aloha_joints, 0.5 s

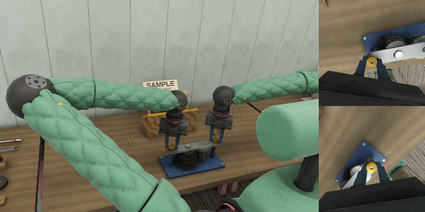R joints 116 43 -104 129 -73 82 -60, 560 -99 116, 0 0 -100, -60 -80 0, 29. L joints 127 42 -116 130 110 -73 55, 560 110 118, 1 0 -100, -41 -91 0, 29. Torso joints 486. Base. Camera -244 484 768, 83 -32 -47, -33 -94 6
[2.213, 0.727, -2.025, 2.266, 1.927, -1.282, 0.952, 0.26, 2.020, 0.754, -1.811, 2.257, -1.278, 1.425, -1.055, 0.26, 0.486, 0.000, 0.000, 0.000]

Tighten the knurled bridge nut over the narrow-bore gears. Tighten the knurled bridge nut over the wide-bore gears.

[2.109, 0.759, -1.909, 2.264, 1.889, -1.365, -0.100, 0.00, 2.104, 0.733, -1.905, 2.255, -1.248, 1.366, -0.037, 0.00, 0.486, 0.000, 0.000, 0.000]
